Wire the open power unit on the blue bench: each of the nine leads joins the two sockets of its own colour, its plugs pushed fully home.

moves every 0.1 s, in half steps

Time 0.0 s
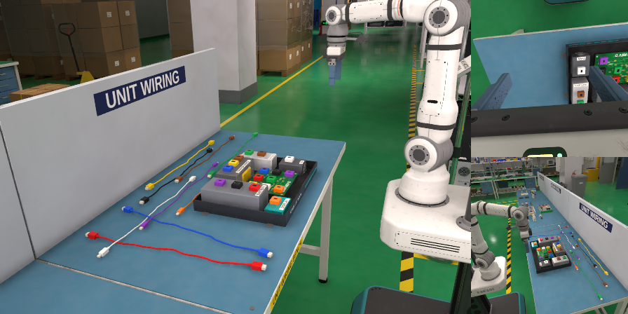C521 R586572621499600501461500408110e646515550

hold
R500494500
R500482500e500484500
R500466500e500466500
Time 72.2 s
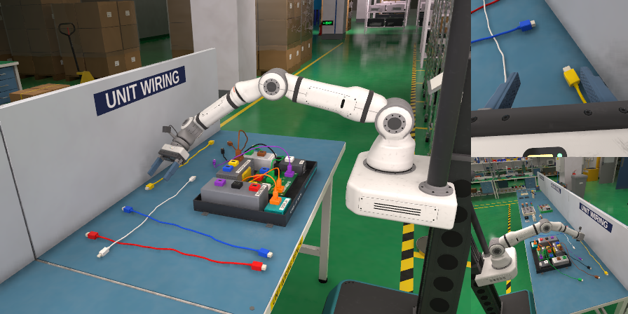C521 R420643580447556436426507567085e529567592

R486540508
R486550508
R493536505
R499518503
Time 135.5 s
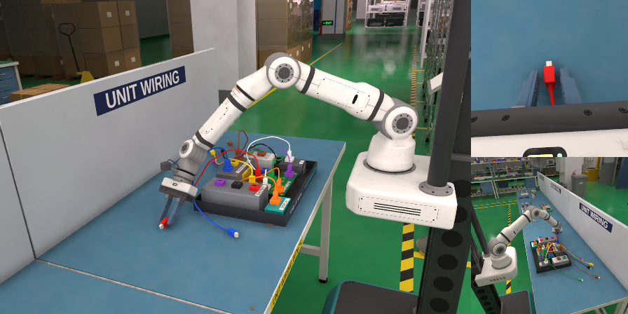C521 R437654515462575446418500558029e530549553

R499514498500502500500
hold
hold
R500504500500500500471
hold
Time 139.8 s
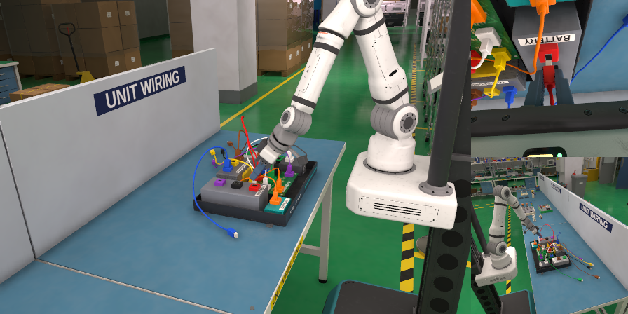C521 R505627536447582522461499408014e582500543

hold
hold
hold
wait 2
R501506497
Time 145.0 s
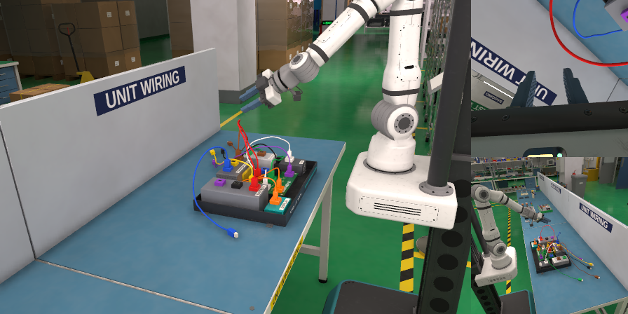C521 R498576569422552534508563423038e618491560

R451502634560496473500
R453504634559494469500
R451508634557492466500
R452516632556490462500
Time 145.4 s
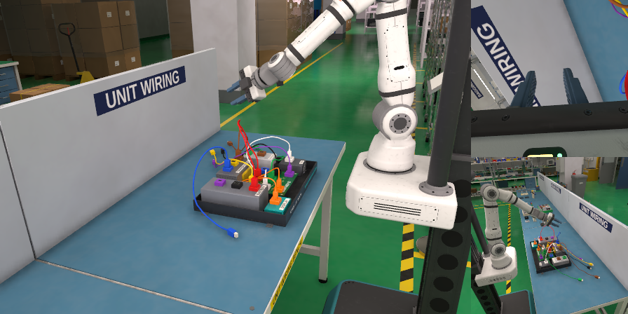C521 R488576596430549552526585455038e604492561

R453532627554490458500
R455550622552488453500
R459572612548484448500
R464588603545482445500
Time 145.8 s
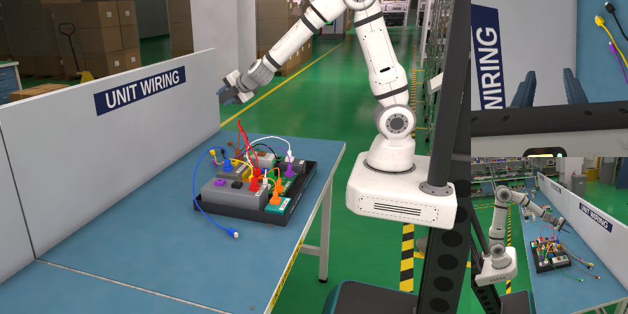C521 R479585621441549564556582489038e585498568

R468602591541478442500
R471612581537476442500
R473618576535476443500
R474618573532476446500
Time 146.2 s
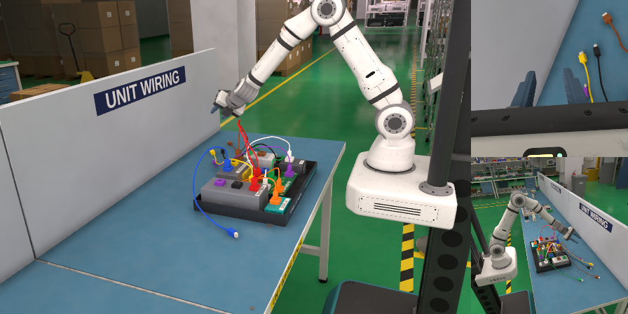C521 R473605639451553569583552518038e565509578

R473618572528476447500
R474618569527476450500
R475616566524478453500
R477612559520480459500
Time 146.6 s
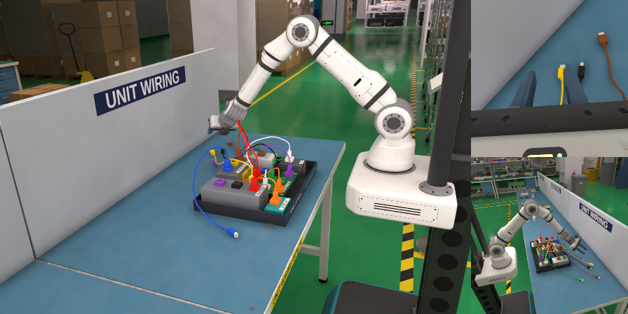C521 R468628653459556572591516539038e549526588

R480594547513486473500
R485572532507494486500
R492540516502498495500
R498516505
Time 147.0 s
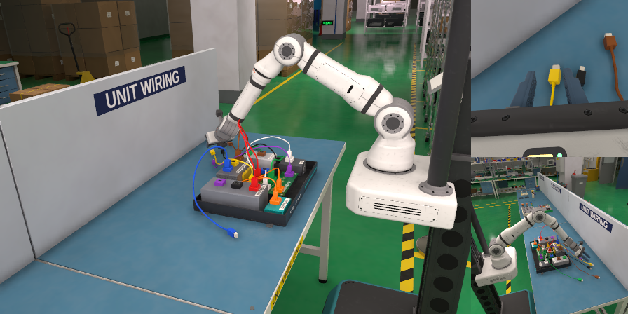C521 R465643661463556574589500545038e542539594

hold
hold
hold
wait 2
R501500497
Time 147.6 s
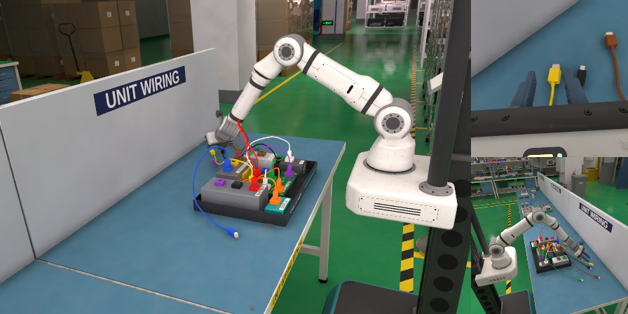C521 R465644661462557573589501545038e542539594

hold
hold
R500500500
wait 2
R497514514500518500497
R495530526500534500500
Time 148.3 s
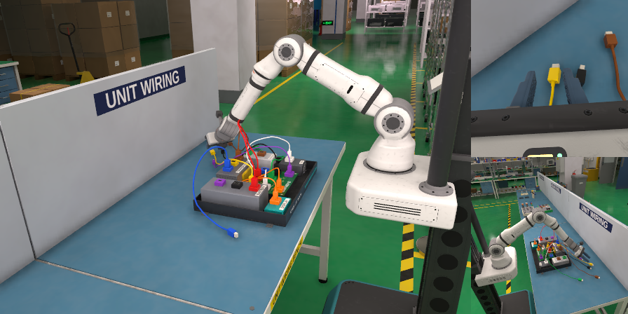C521 R465644661465556575591501542038e541541594

R494544528500534500500
R496542523500522500500
R500532515
R499524507500504500465
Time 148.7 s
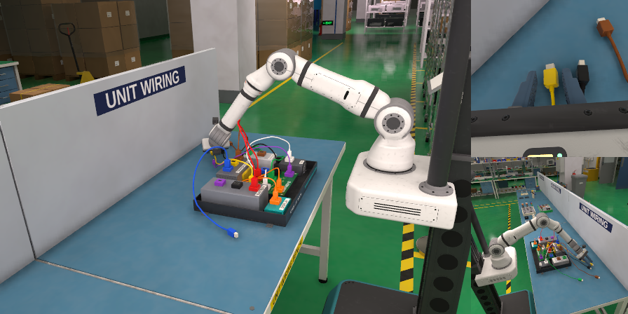C521 R464653666478557579597501526035e535552595

R499514503
hold
hold
hold
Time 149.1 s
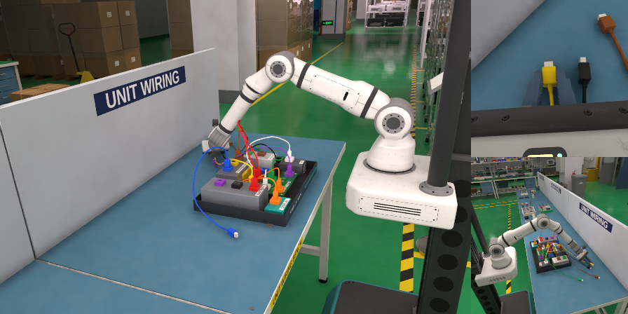C521 R464654666479557580597501525018e535553596

hold
R505474487
R510444472497502499500
R515418462485508495500
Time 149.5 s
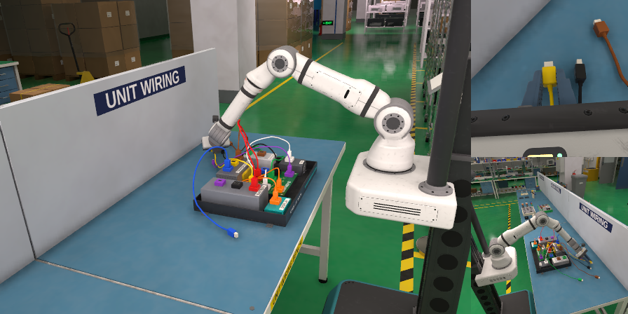C521 R465647663480558579597501524018e536548594

R520414459471514492500
R519416462460516493500
R519418462456518492500
R516416461452518494500
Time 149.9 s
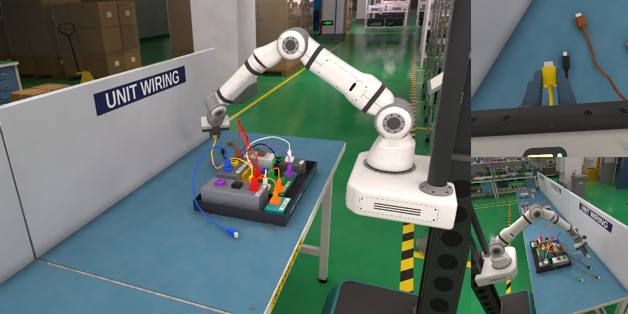C521 R469631655491578562599501513018e544534590

R516412459448520495500
R519400456440524496500
R520390449432528498500
R518384439427528502500
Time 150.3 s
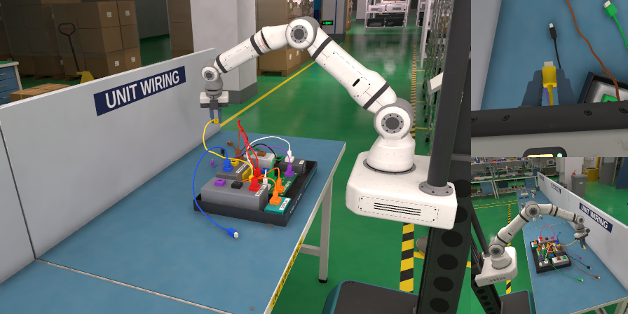C521 R473611645500597526600501496018e552526592

R521384431424528505500
R527388418426528509500
R532400405427528511500
R539422389432528513500
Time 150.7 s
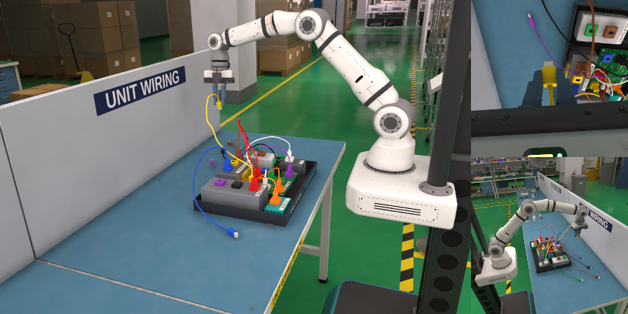C521 R478590628494597477597501477018e560520595

R543448379435526516500
R547478373444522516500
R549504376456518514500
R545542393473512509500
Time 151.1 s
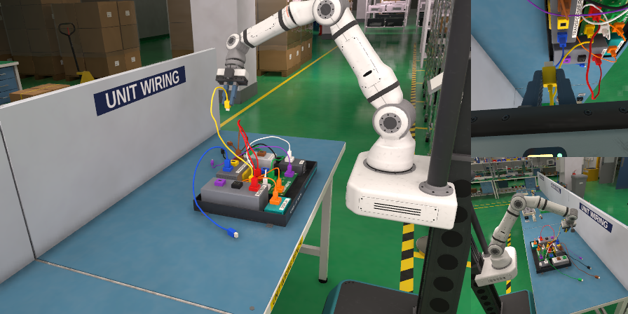C521 R486586606480584450593501464018e573508590

R538576413
R525606444
R512620465
R500624474
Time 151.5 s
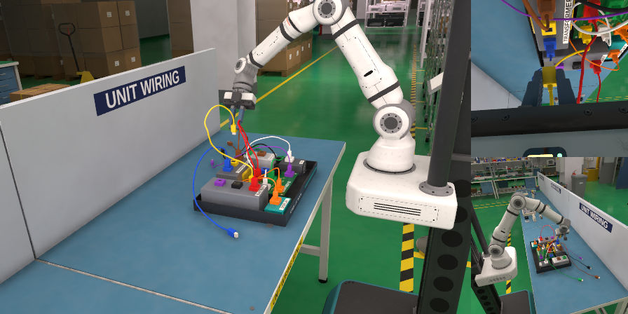C521 R491608593477581446592500462018e572507587

R495614472
R493592473
R493566477
R495536487
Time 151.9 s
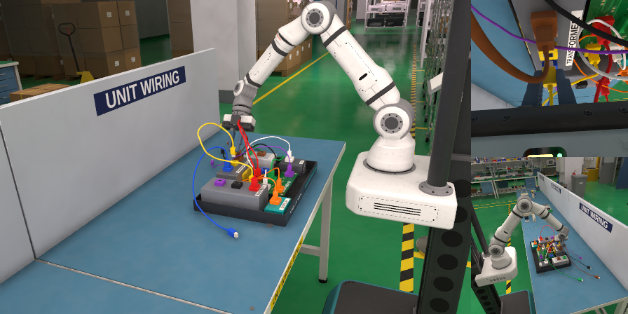C521 R489626588477581446592500462018e564514589

hold
hold
hold
hold
R501504502
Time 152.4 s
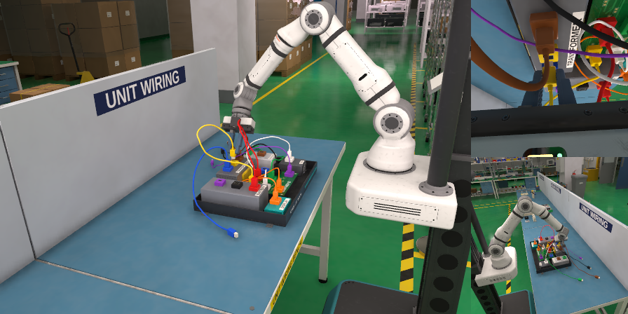C521 R489626588477581446592500462018e563515589

R503508503
R502512504
R501512502
R499508498
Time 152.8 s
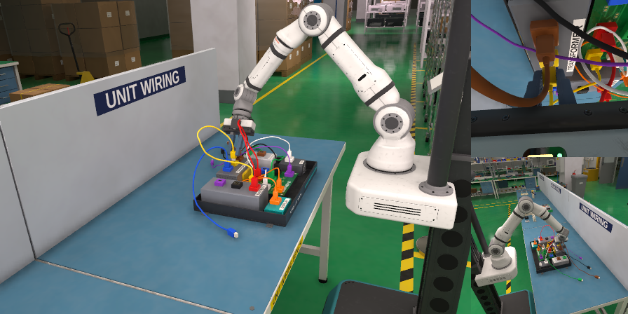C521 R489629588477581446592500462018e562516590

R498502496
R498500494
hold
R501500497
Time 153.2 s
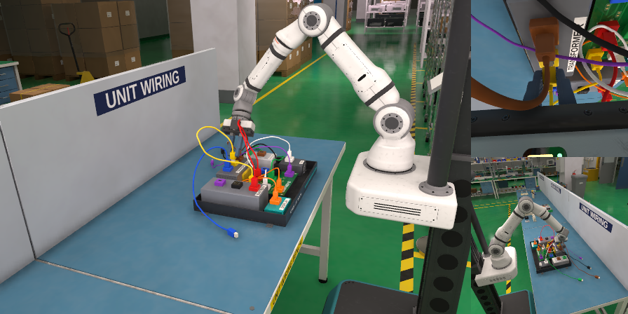C521 R489629587477581446592500462018e561516590

R503500501
R502502504
R500504504
R500510504
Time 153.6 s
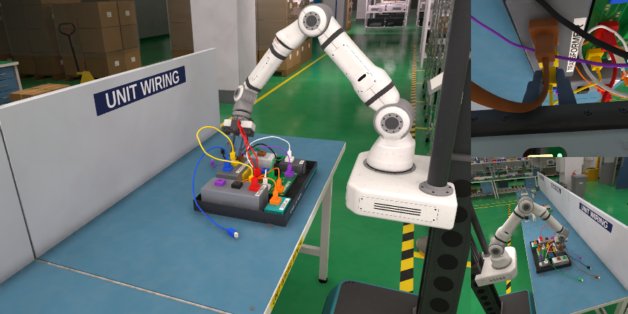C521 R489629587477581445592500462018e561516590

R502514504
hold
hold
hold
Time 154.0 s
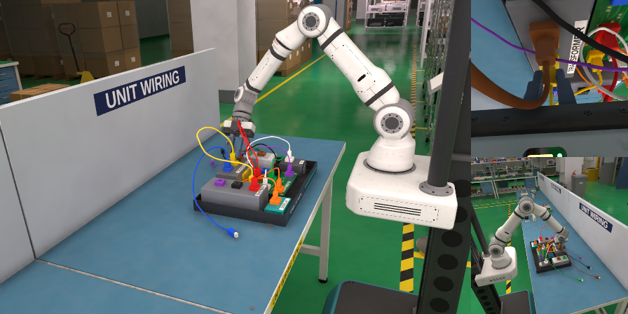C521 R489630587477580445592501462018e561517590

hold
hold
hold
R502516504
R502522504
